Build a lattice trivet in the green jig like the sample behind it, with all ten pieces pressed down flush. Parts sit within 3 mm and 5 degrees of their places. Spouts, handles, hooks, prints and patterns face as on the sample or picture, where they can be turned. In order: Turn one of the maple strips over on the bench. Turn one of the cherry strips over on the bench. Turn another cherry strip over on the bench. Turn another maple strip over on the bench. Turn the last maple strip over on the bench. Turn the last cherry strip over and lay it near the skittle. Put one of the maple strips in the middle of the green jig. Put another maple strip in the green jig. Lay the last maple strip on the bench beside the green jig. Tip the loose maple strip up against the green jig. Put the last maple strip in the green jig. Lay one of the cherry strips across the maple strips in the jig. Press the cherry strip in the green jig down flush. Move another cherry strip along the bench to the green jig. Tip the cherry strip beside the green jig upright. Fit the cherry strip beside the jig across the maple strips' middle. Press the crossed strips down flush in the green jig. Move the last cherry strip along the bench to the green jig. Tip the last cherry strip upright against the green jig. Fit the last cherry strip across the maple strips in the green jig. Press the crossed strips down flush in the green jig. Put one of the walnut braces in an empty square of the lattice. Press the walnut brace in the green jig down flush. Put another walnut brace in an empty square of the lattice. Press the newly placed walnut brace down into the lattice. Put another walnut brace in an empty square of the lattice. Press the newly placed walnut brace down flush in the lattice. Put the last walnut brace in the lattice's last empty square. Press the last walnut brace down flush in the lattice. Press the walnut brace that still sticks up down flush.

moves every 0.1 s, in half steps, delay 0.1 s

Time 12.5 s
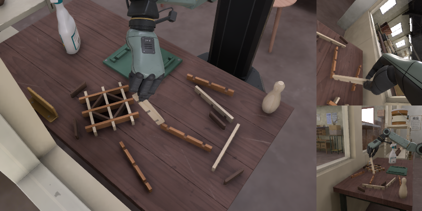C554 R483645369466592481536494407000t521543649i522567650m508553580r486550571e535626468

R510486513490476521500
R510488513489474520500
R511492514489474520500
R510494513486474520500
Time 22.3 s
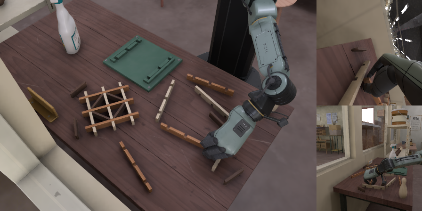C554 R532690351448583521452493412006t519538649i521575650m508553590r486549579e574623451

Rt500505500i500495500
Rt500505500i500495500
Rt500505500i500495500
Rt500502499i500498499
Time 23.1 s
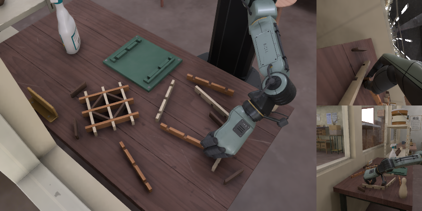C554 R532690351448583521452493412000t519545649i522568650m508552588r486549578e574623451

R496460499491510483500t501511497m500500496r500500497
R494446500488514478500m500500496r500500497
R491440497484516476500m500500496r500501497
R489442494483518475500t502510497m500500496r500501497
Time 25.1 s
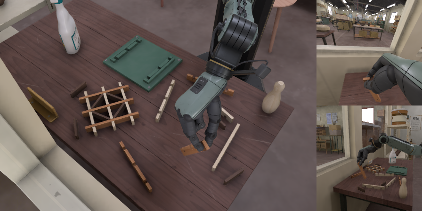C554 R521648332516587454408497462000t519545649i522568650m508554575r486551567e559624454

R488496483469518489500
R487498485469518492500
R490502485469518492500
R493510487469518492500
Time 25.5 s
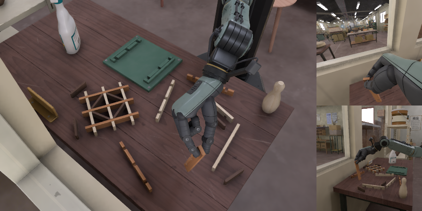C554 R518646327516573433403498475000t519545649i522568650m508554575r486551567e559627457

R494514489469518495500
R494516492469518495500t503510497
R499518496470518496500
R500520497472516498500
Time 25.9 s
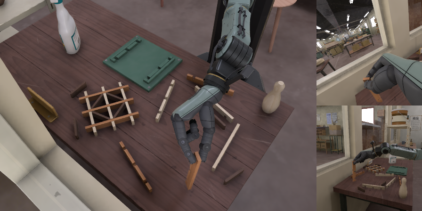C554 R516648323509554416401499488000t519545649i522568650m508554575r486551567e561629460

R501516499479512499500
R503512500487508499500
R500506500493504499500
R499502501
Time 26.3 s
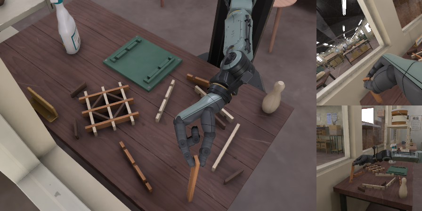C554 R517651322502540408400499498000t520545649i522568650m508554575r486551567e563631462

hold
hold
R500500506
R499502516t503508498i501493498
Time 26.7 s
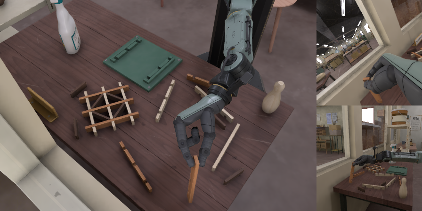C554 R516651323501539408400499498000t520545649i522568650m508554575r486551567e563631462

R498508528t502506498i500494498m500500501
R495510540i500495498m500499502r500500501
R494514555503500500500t502505498r500500502
R494514567506500500500i501495499m500499503r500499503
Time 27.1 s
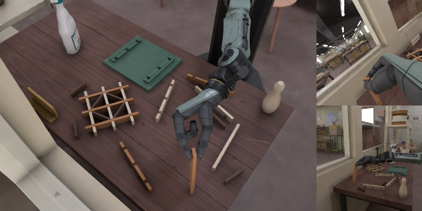C554 R516653330501539408400499498000t520545649i522568650m508554577r486551568e564634467

R494520572516500501500t501505499i500496499
R492524571523500503500t501504499m500500503r500499502
R494530567525500503500t500504499r500500502
R495538562528500502500m500500502
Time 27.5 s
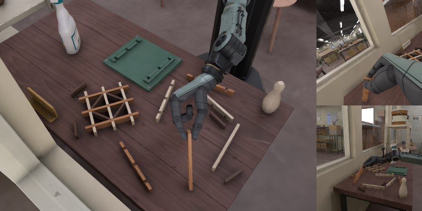C554 R514658346501551414400498498000t521545649i521569650m508553580r486550571e565640480

R494546558528500502500
R495550554528500502500
R495556548528500502500t500504499m500500501r500499501
R496562541528500502500
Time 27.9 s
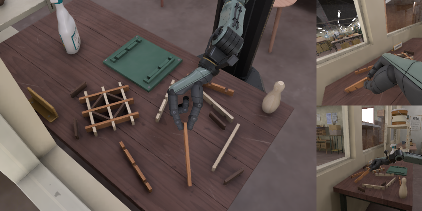C554 R513669359499568427400497498000t521545649i522569650m508553581r486550572e566643487

R498566531528500502500
R497562523525500503500
R499554516520500503500
R500546511513500501500
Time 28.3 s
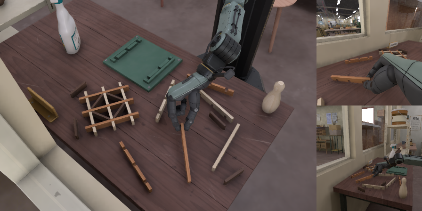C554 R512684366498581441400495497000t521544649i522569650m508553582r486549573e566643488

R500532508
R499518504503500500500
hold
R500504500
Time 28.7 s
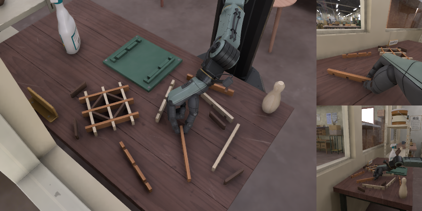C554 R512690368498584445400495496000t521544649i522569650m508553582r486549573e566643487

Rt498504499
hold
Rt499503499i501497499
R500502500t500501500i500499500
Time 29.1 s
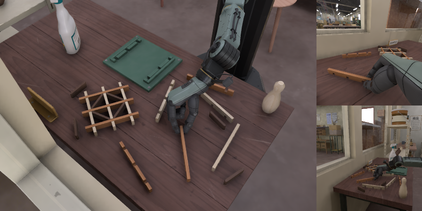C554 R512690368498584445400495496000t521545649i522569650m508553582r486549573e566643487

Rt500499500i500501500
hold
Rt500498500
Rt500498500i500501500
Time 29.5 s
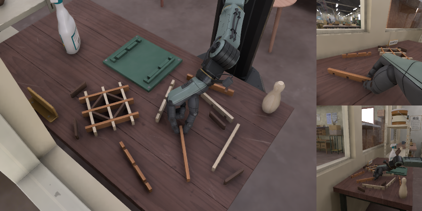C554 R512690368498584445400495497000t521544649i521570651m508553582r486549573e566643487

R500498500t500495500i500503500
R500488500t499491500i499507499m500500502r500500502
R500474500t498491500m500500503r500499504
R507452504503498500500t498496500i499504500r500499505
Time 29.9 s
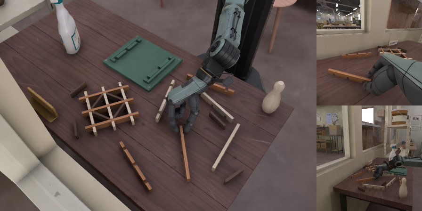C554 R512688368498584445400495497006t521538649i521574650m508553583r486549574e566643487

R513436510507494501500t499499500m500500503r500499504
R521446515516486501500r500500503
R529464519523480503500i500499500m500500503
R531478522527476504500
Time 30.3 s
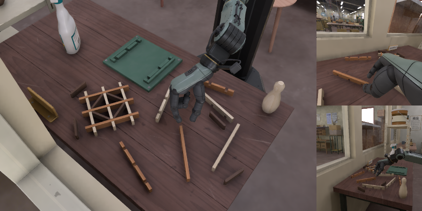C554 R516677371501588453401495489011t520535649i521577650m508553586r486548579e567643488

R531486522528476505500m499500502
R534492522527476507500m499500502
R534494522526476508500
R536496524526478508500
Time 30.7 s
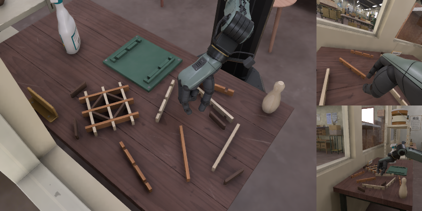C554 R523674377503596472405494470010t520535649i521577650m508553589r486549579e568643488

R536496524527478510500
R536498524526476511500
R536498524524476512500
R537500525523476514500
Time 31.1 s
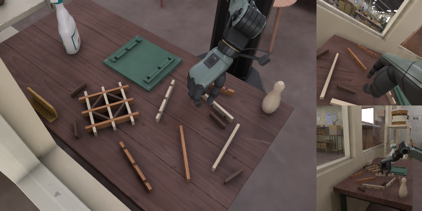C554 R531674384497600491412493452010t520535649i521577650m508553589r486549579e570644488

R537500525524478515500
R537502525523478517500
R538502524521476515500
R539504526520476517500
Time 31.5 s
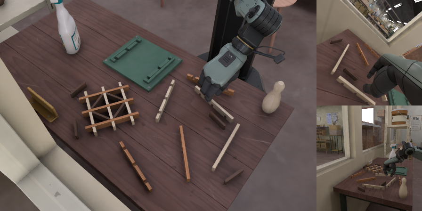C554 R539674390485599507423493436010t520535649i521577650m508553589r486549579e573644490

R537502525520478520500
R539504526519478521500
R539504526517476520500
R539506526517476520500
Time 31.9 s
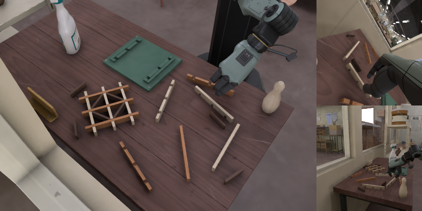C554 R547674396468593516437492423010t520535649i521576650m508553589r486549579e576645495

R540510528516478521500
R543516531513480521500
R541522532510482518500
R527526521507490510500
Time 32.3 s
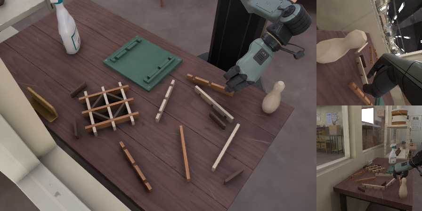C554 R555677403450584519452492412010t520535649i521576650m508553589r486549579e578647502

R509526508
R501516501
R500506500
hold
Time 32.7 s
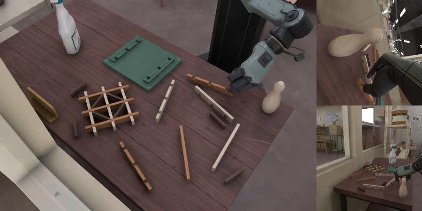C554 R557681405447583520455493411010t520535649i521576650m508553589r486549579e578647505

hold
R500506500
R499516499
R499530499
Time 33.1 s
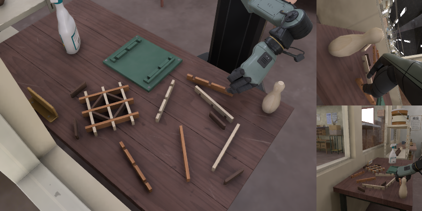C554 R557682405447583520455493411010t520535649i521576650m508553589r486549579e578647505

R500536500
R501530501
R500520500
R500510500
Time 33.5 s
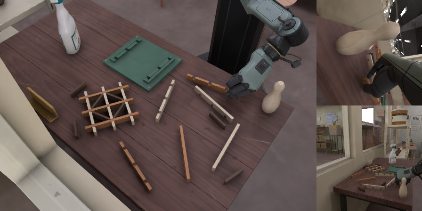C554 R557689405447583520455493411010t520535649i521576650m508553589r486549579e578647505

hold
hold
R500502500t500502500i500498500
Rt500505500i501495500
Ri501495500
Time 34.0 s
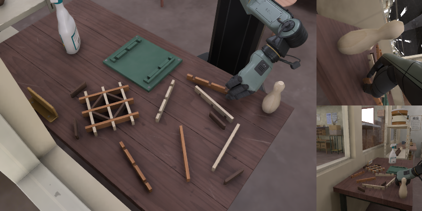C554 R557690405447583520455493411009t519536649i521576650m508553589r486549579e578647506

Rt500505500i500495500
Rt500505500i500495500
Ri500495500
Rt500505500i501494500
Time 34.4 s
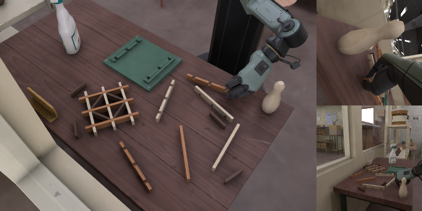C554 R557690405447583520455493411000t519542649i521569650m507553589r486549579e578647506

Rt500501499i500498499
Rt501505498i501495498m500500499r501500499
R500498500t501508497i501491496m501500496r501500496
R499486501497500497500t501510497i502490497
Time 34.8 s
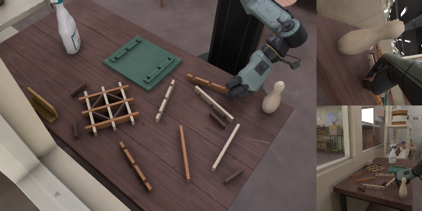C554 R557690405447583520455493411000t519543648i522567650m507553589r487549579e578647506

R497470500494502492500m500500496r500500496
R494446497491506483500m500500496r500500497
R491428492488508475500m500500496r500500497
R484422482485508472500m500500496r500500497
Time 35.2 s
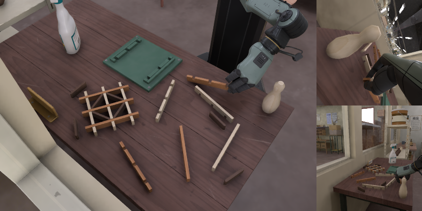C554 R557681404456588517452492413000t519544648i522567650m508553583r487549574e577647506

R477422472484510471500m500500496r500501497
R471428461483510472500
R467434451483510472500m500500497r500501497
R463444444483510472500t502510497m500501497
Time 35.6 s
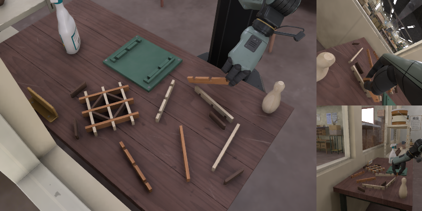C554 R552665397478597507444493417000t519544648i522566650m508553579r487550570e576646500

R458450437481510473500
R455456431478510473500m500501498r499502499
R451460427478510473500
R450464423478510473500
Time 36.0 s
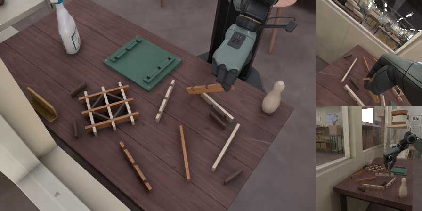C554 R544654381500600493437495423000t519544648i522567650m508554576r486551568e571643487

R448468419477508475500
R448472419478508476500
R448474419478510476500
R448476419476510476500
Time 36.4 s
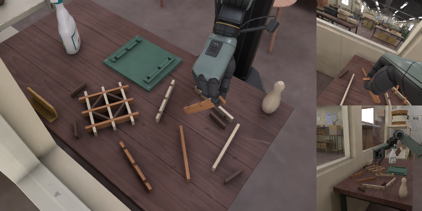C554 R533647363519596478431497428000t519544648i522567650m508554576r486552568e563637474

R448480419473510476500
R449484420473512476500
R451488421474512478500
R455492426474510478500
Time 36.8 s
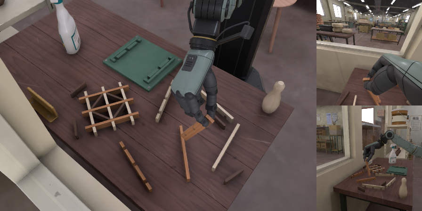C554 R523642344533585459425498434000t519544648i522567650m508554576r486552568e554631465

R459498430473510479500
R464508437471512478500
R465516444470512479500
R471526452471510481500
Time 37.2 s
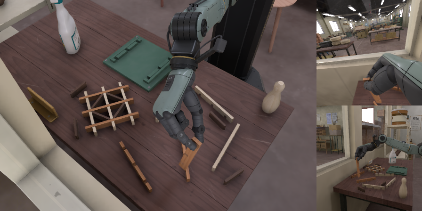C554 R514641328543568441420499440000t519544648i522567650m508554576r486552568e547625459

R478534462471510481500
R485540472473510482500
R491542483474510483500
R497536494481508488500
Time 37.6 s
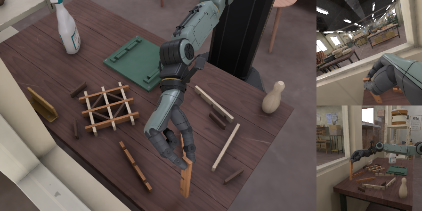C554 R509647319548548426416499445000t519544648i522567650m508554576r486552568e544622457

R500528500487506493500
R503514500494504497500t503509498r500500499
R503506500
hold
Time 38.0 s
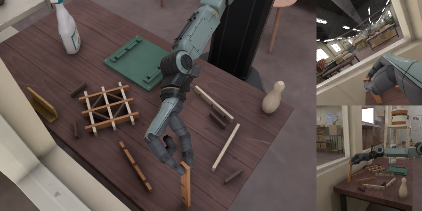C554 R509651319547539421414499449000t520544648i522567650m508554576r486552567e545623457

hold
R497502506t502508497i500492497
R493504513t502507498i500494498
R485508524t502506498i500495498r500500501
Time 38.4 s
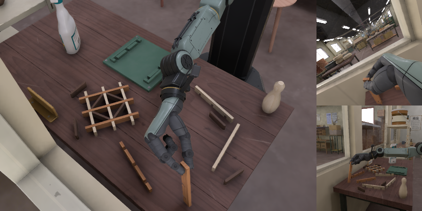C554 R508651319547539421414499449000t520544648i522567650m508554576r486552567e545623458

R476510533t502505499i501496499m500499501
R467514546501500501500t502504499m500499502r500499502
R461516554506500503500i500496499m500499503r500499502
R458520560511500508500t501504499m500500503r500499503
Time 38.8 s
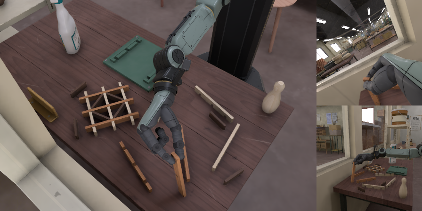C554 R502654328546541421414499449000t521543649i522567650m508553577r486551568e544626463

R460524559519500512500t500503499i500496499m500500503
R461530554521500515500r500499502
R461536551523498517500m500499502
R467544549524498515500i500497499r500499501
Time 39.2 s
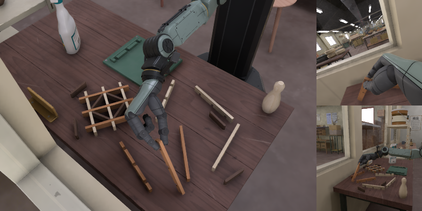C554 R493661341542555428414498449000t521543649i522567651m508553580r486550571e543630470

R468550544524500515500
R474556539523500517500t499504499m500500501r500500501
R476562533523500517500
R481564526523500517500t499503499
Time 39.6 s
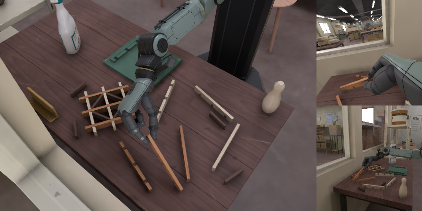C554 R486673351534572439415496448000t521543649i522568651m508552582r486549572e542632473

R486562520521500515500
R492554514516500513500
R494544509510500507500
R496530504506500503500
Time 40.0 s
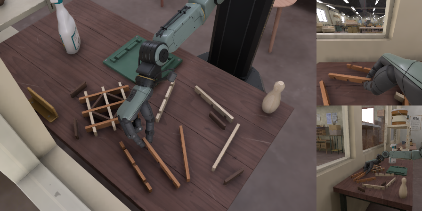C554 R483687355527582450415495447000t520543648i522568651m508553582r486550573e541631472

R497518503503502503500
R499508501
R501504501500500500500
hold
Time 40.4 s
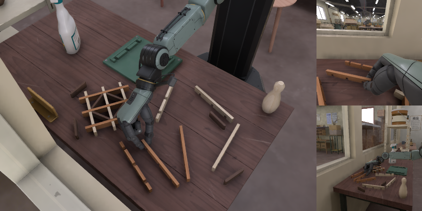C554 R482690356525584451415495447000t520543648i522568651m508553582r486550573e541630471

hold
Rt500502500
R501502501t500501500i500499500
Rt500499500i500501500
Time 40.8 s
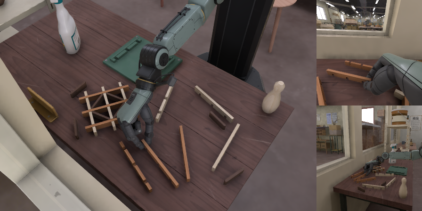C554 R482690356525584451415495447000t521543648i522568651m508553582r486550573e541630471

hold
Rt500498500i500501500
R501500499
R501488499t499495500i499503499
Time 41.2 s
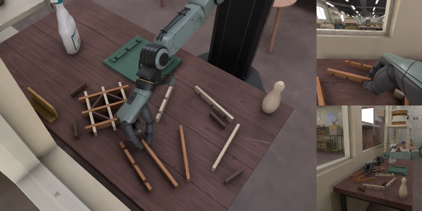C554 R482690356525584451415495447000t521543648i521570651m508553582r486550573e541631471

R501472501t499490500i499508499m500500502r500499502
R507450510t499493500i499507499m500499504r500499504
R516436521t499497500m500499504r500499505
R534444539m500499504r500500505
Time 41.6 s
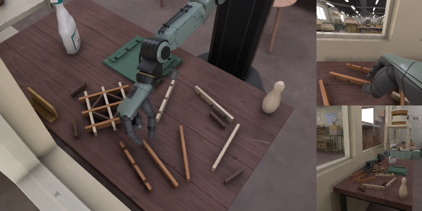C554 R483682357525584451415495447010t520535648i521576650m508552585r486549575e542632473

R550462557500498500500m500500503
R562478569
R565488574499496499500m500501502
R569496578
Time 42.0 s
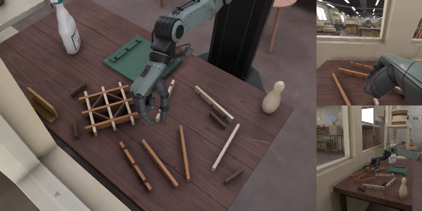C554 R494674371525584451415494447010t519535648i521577650m508552588r486549579e552640485

R570500580
R570502580500496497500
R569502578
R567506580
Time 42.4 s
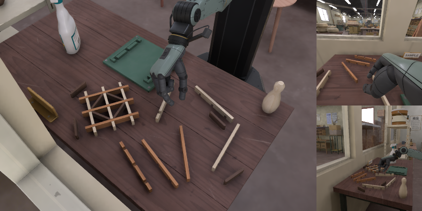C554 R510674388526583451416495446010t519535648i521577650m508552589r486549579e564646503

R569508581499496499500
R565514574
R556522566
R539528543
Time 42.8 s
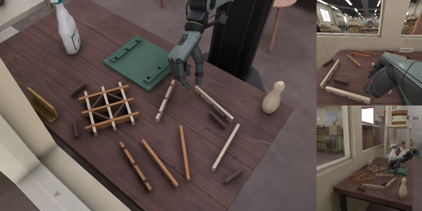C554 R524676405527583451417494445010t519535648i521577650m508552590r486549579e577648522

R519528518
R503520503
R500510500
hold
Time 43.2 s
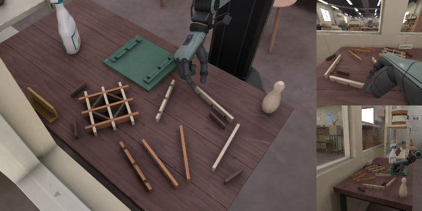C554 R527681409528583451417495444010t519535648i521577650m508552590r486549579e582647529

hold
R500506500
R499516499
R500528500
